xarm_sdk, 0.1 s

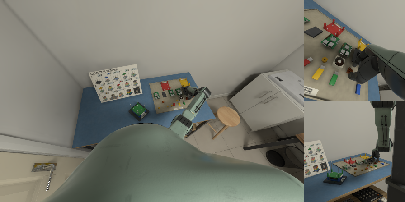R 579 -478 42, 0 0 -100, 99 -13 0, 12, tips 19 34 149, 20 78 150, 8 53 89, -13 48 80. Base. Camera 98 -15 870, 52 -11 -85, -20 -98 0
arm.set_servo_cartesian([579.3, -477.9, 42.3, -179.8, -0.1, 82.5])
arm.set_gripper_position(88)
arm.move_thumb(19.4, 34.3, 148.6)
arm.move_index(20.4, 77.8, 150.3)
arm.move_middle(8.1, 52.8, 89.3)
arm.move_ring(-13.4, 48.4, 79.8)
base.move(0.0, 0.0, 0.0)

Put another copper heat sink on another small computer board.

arm.set_servo_cartesian([579.4, -477.1, 28.7, -179.8, 0.0, 82.6])
arm.set_gripper_position(91)
arm.move_thumb(19.3, 34.1, 148.7)
arm.move_index(19.9, 78.0, 150.1)
arm.move_middle(8.0, 52.7, 89.3)
arm.move_ring(-13.4, 48.4, 79.3)
base.move(-0.1, 0.0, 0.0)
